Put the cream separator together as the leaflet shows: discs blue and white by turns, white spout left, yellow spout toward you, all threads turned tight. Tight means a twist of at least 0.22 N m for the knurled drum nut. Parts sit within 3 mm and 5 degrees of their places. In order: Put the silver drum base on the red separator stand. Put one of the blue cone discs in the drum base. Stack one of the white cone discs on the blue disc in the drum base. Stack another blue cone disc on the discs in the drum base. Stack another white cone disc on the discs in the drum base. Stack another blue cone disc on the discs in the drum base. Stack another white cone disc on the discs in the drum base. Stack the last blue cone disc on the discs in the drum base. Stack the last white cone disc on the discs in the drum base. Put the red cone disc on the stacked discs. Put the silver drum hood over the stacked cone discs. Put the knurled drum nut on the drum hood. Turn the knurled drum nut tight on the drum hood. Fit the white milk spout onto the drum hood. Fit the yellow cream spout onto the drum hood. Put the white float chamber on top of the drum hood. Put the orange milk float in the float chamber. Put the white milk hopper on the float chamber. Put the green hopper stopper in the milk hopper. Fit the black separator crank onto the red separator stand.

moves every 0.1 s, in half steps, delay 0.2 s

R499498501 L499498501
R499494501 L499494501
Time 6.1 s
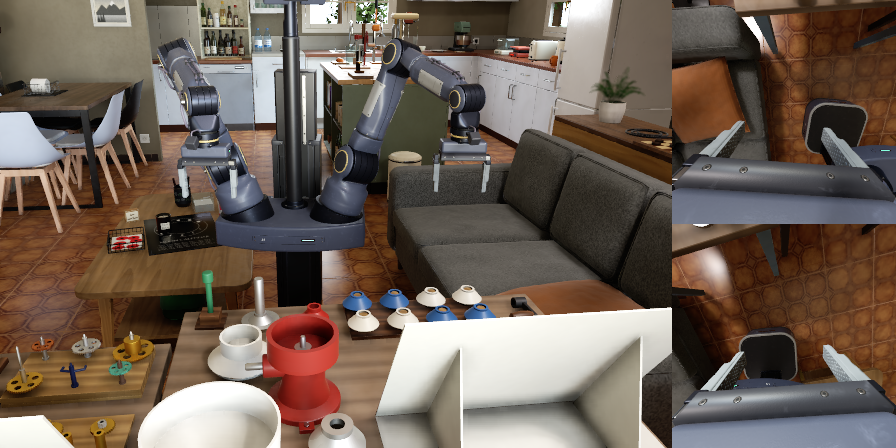C521 R421607576500600500400500503110e390530646 L578607589500600500400500503110e545530658

R499482501e500482500 L499480501e500482500
R500464503e500464500 L499464501e500464500
R500452503e500456500 L500452503e500456500
R499450501e499458501 L500448503e499458501
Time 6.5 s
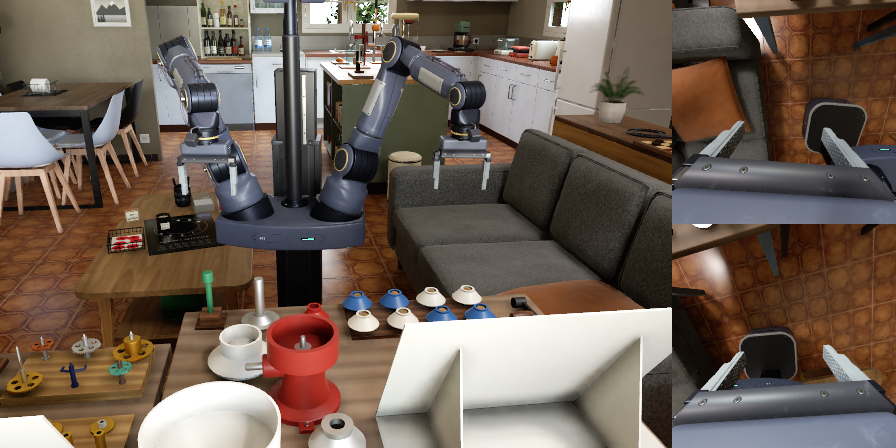C521 R421603576500600500400500503110e390526646 L578602589500600500400500503110e545526658

R499452501e500460500 L499452501e499460501
R499458501e500460500 L499458501e500460500
R499458501e500458500 L499458501e500458500
R499462501e500458500 L499460501e500458500
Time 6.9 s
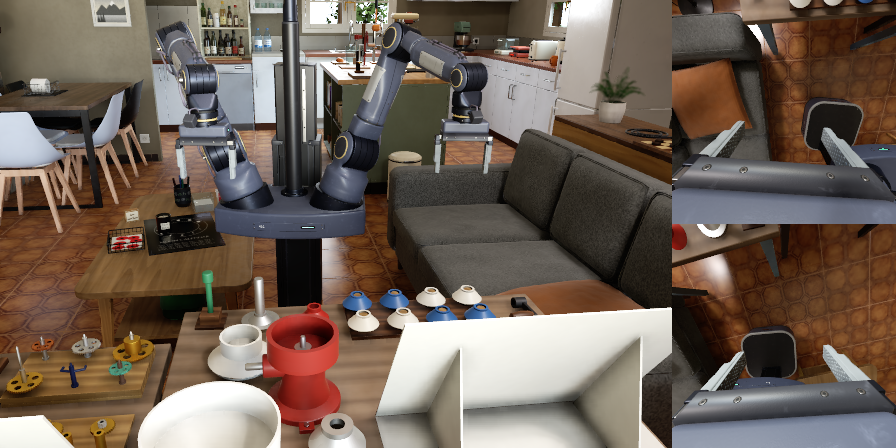C521 R421592576500600500400500503110e390517646 L578592589500600500400500503110e545517658

R499470501e500458497 L499470501e501460499
Re500476497 L500486503e501476499
hold
hold
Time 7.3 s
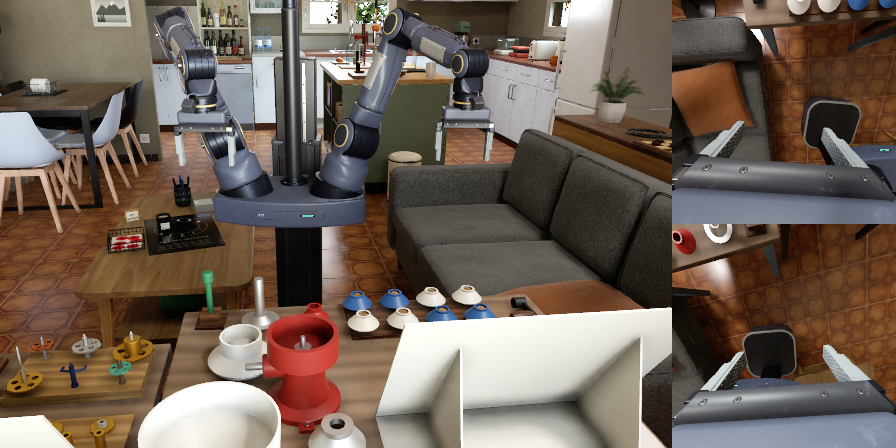C521 R421587576500600500400500503110e390509645 L578586589500600500400500503110e545509658

hold
hold
hold
B505501501
B513502503
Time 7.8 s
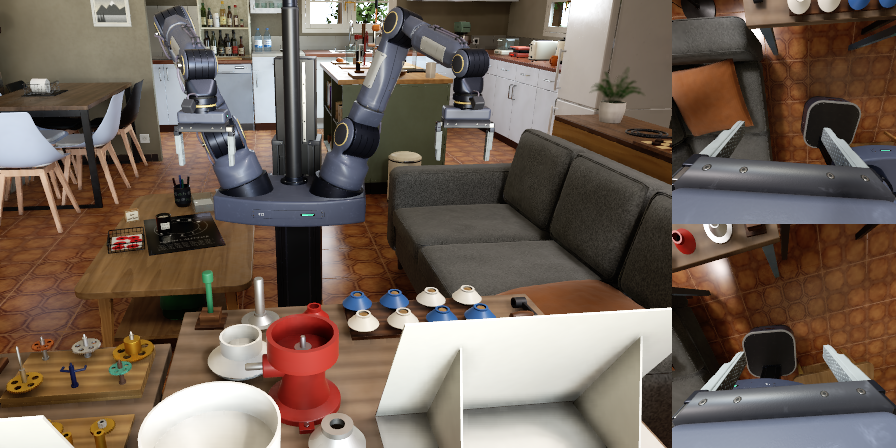C521 R421587576500600500400500503110e390509645 L579586589500600500400500503110e545510658

B522504505
B531505506
B539507508
L499500499 B546508510
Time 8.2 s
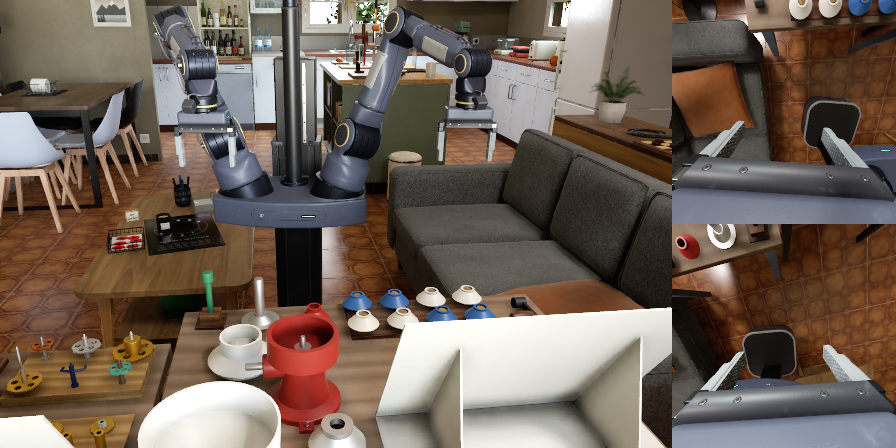C521 R423587569500600500400500502110e392509635 L580586584500600500400500502110e547510650

B552509511
B558510512
B563511513
B567512514
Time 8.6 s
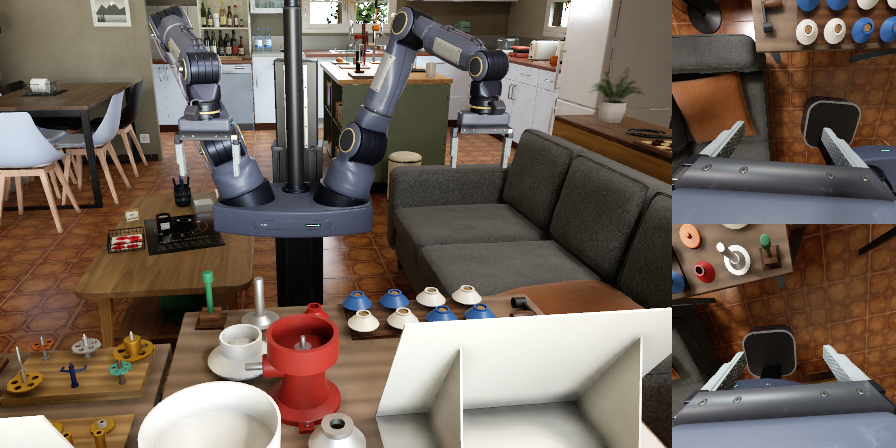C521 R430587546500600500400500499110e397509611 L586586566500600500400500499110e551510630

R500500500 B567512513
B567512514
B566512514
B565512514
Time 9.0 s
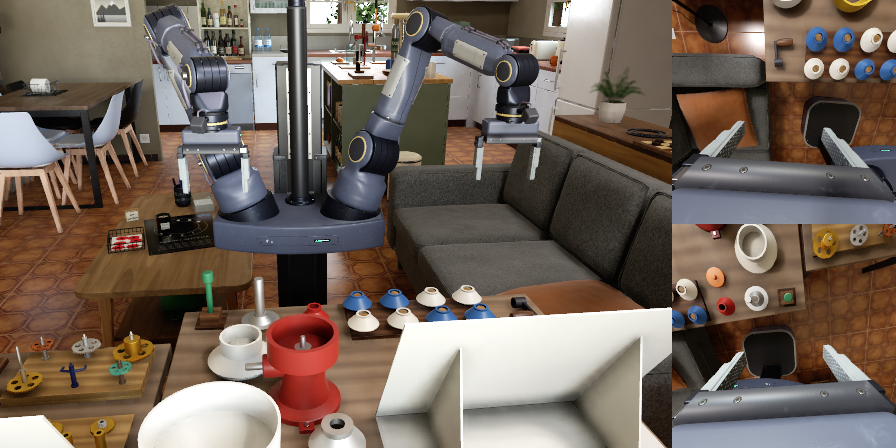C521 R440587515500600500400500495110e404509578 L595586541500600500400500495110e558510604

B561511513
B557510512
B551508510
B544507509
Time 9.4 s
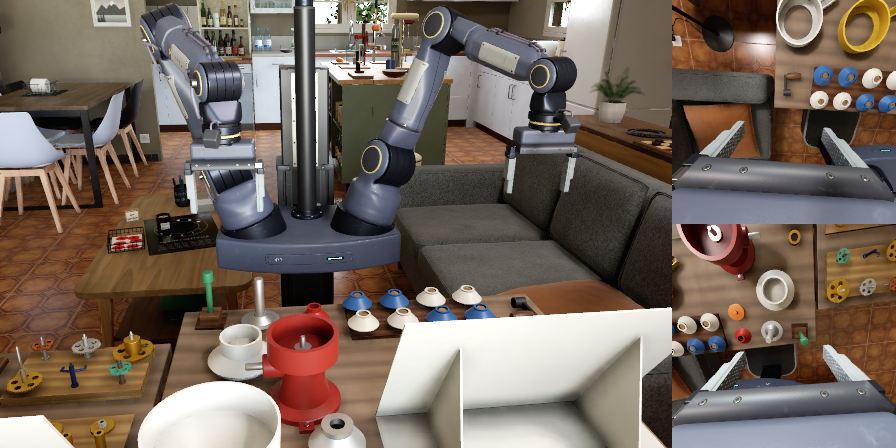C521 R450587490500600500400500491110e411509555 L604586521500600500400500491110e563509586

B538507508
B529505506
B520504504
B511502502
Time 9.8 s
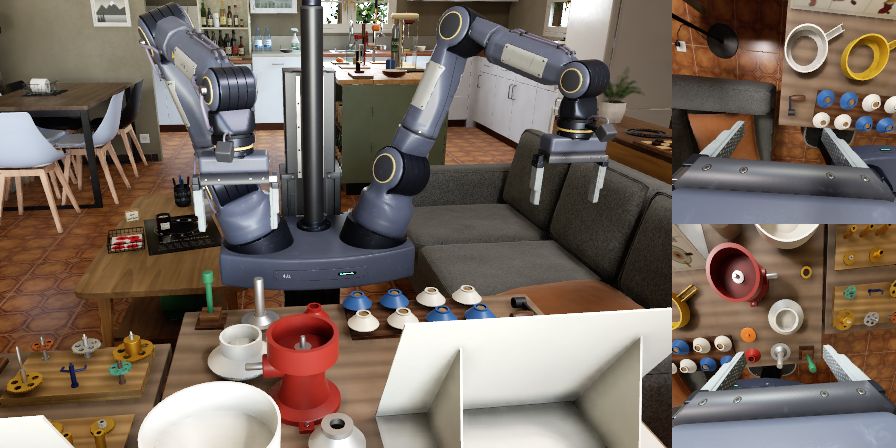C521 R458587469500600500401500488110e417509534 L612586505500600500401500488110e569509569

hold
hold
hold
hold
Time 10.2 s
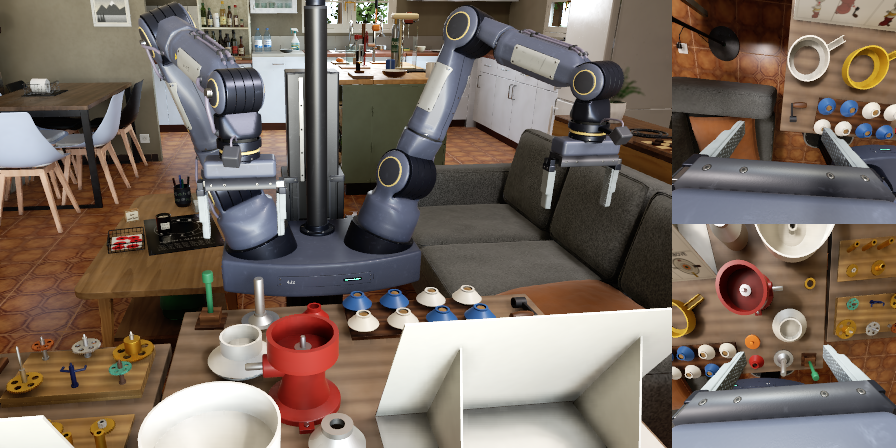C521 R461587464500600500401500487110e419509528 L614586501500600500401500488110e570509564

R499510516500498500460
R499524534500494500460
R498538555500490500460
R498550569500488500460
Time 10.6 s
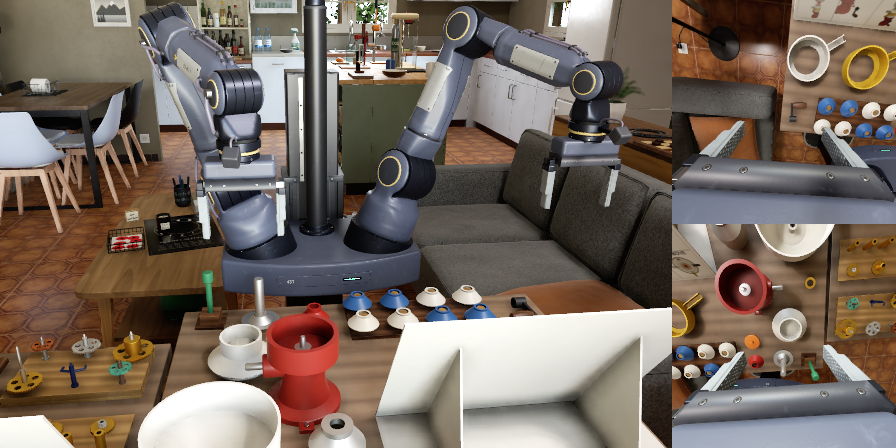C521 R460588466500600500401500486109e418509529 L614586501500600500401500488110e570510564

R497556577499486499460
R497558579500486500472
R498558582500486500500
R498560582501486499500
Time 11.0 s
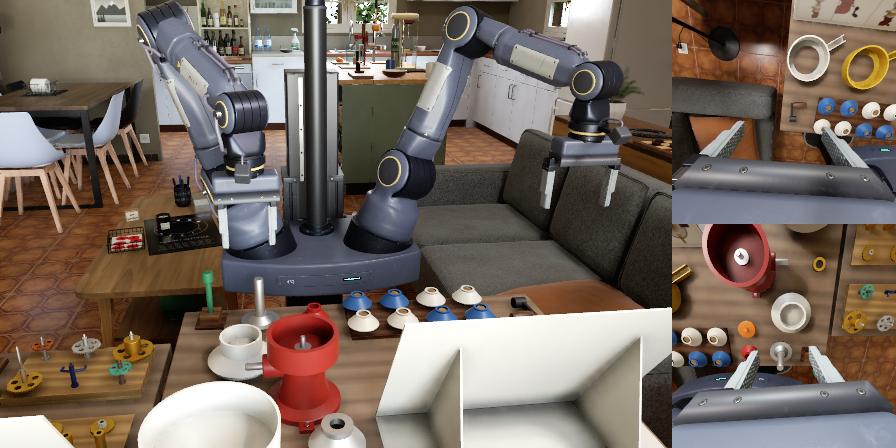C521 R460600481500600500403500477065e415508537 L614586501500600500401500488110e570510564

R499562581501484499500
R497560574500486500500
R498554552500488500500
R500544527500492500500
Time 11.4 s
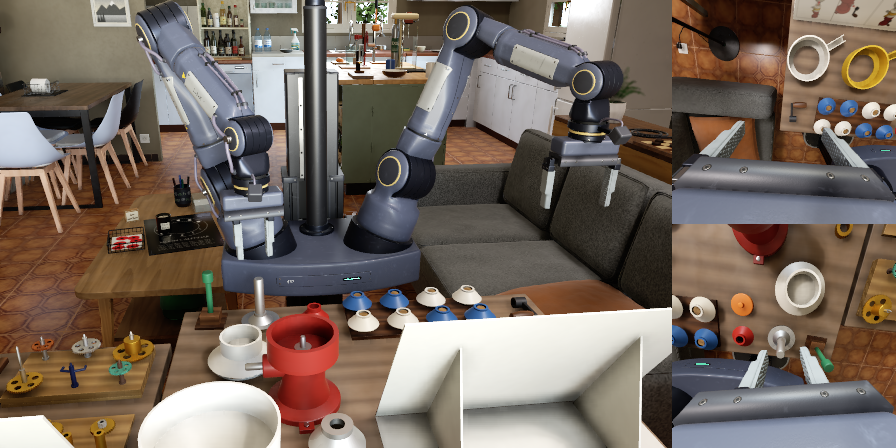C521 R460614498500600500406500466045e414508541 L614586501500600500401500488110e571510564

R499528510501496499500
R499510501
R499500501500500500500
hold
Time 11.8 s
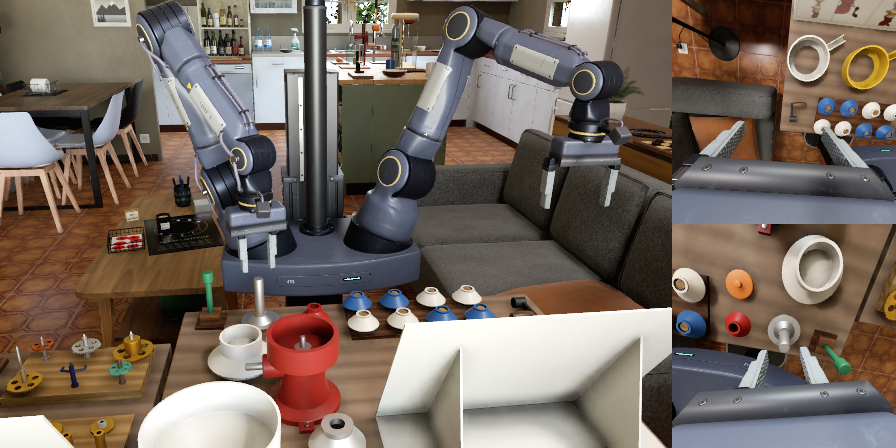C521 R460622503500600500408500461045e415508537 L614586501500600500401500488110e570510564

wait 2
R499500501
R499502501
R499516501
R499534501
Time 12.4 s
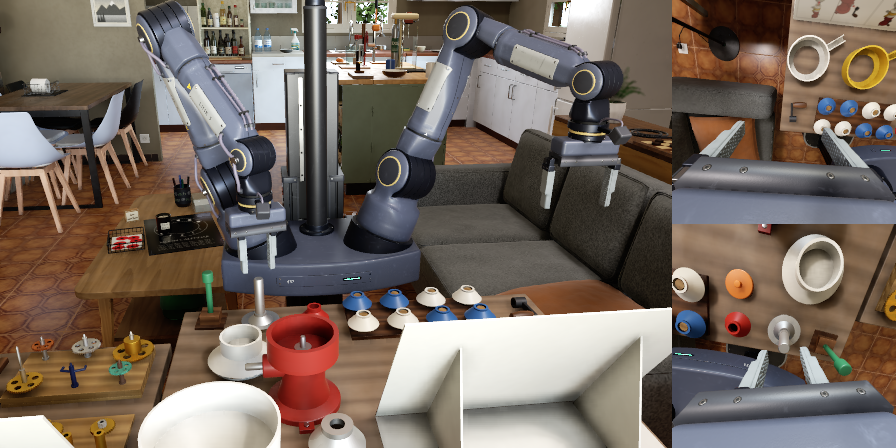C521 R460622503500600500408500461045e415508537 L614586501500600500401500488110e570510564

R499546501
R499548501
R499542501
R499536501
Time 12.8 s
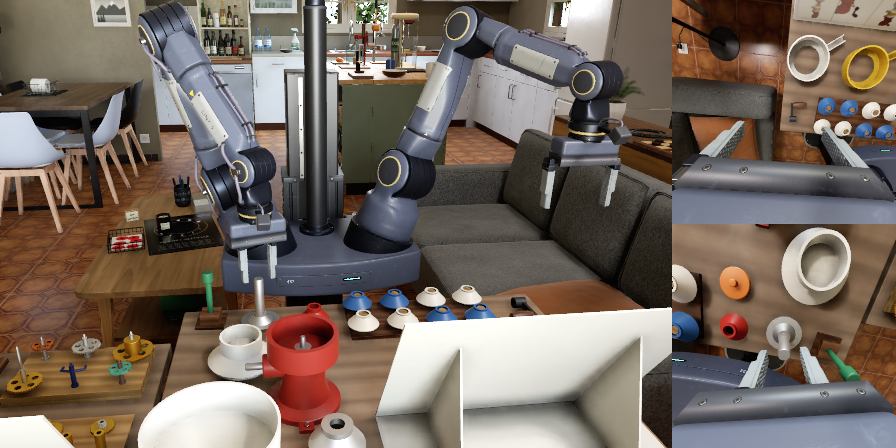C521 R460630503500600500408500461045e420509527 L614586501500600500401500488110e570510564

R497520503
hold
hold
R500498500500500500460
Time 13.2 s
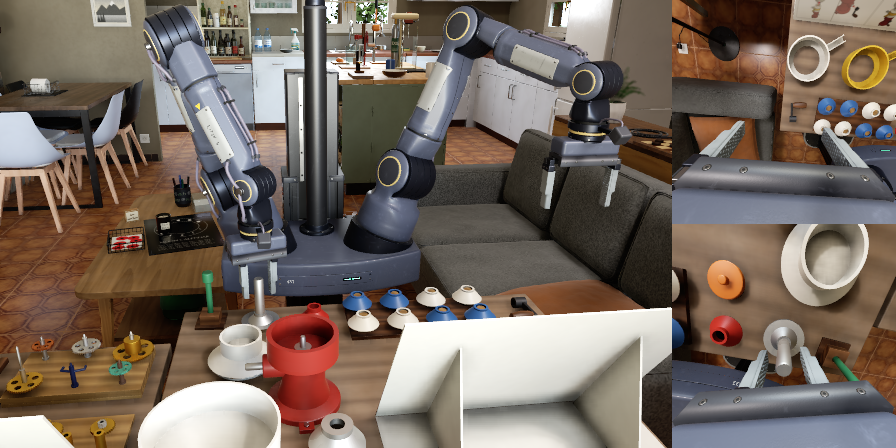C521 R459636503500600500408500461045e423510521 L614586501500600500401500488110e570510564

R500498500500500500460
R500500503500500500460
hold
R499500501500500500460
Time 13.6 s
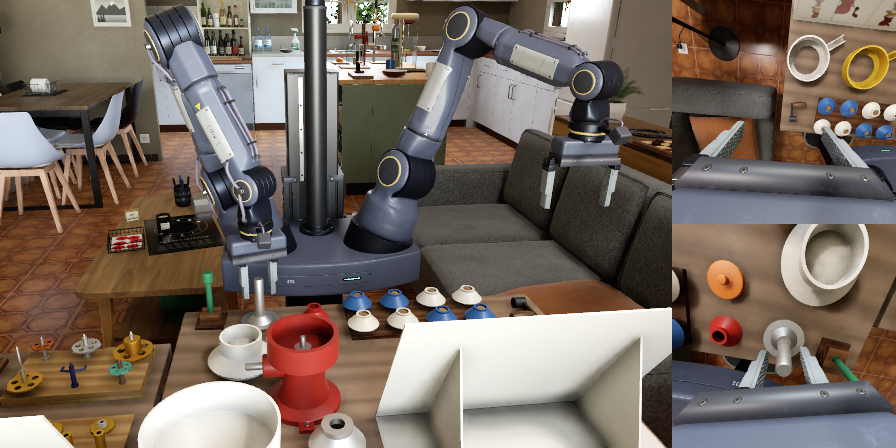C521 R460636503500600500408500461045e423510521 L614586501500600500401500488110e570510564

R499498501499500499472
R499498501
R499498501500500500500
hold
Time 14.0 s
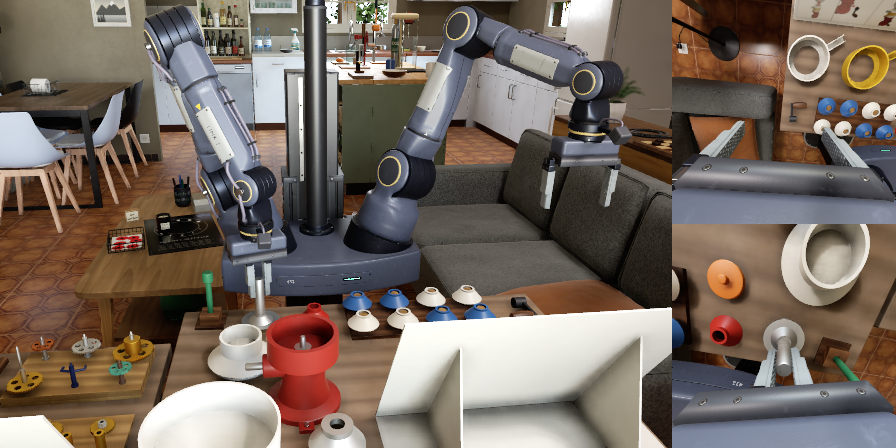C521 R460636503500600500408500461020e423510522 L614586501500600500401500488110e570510564

hold
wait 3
R499496501
hold
R499498501
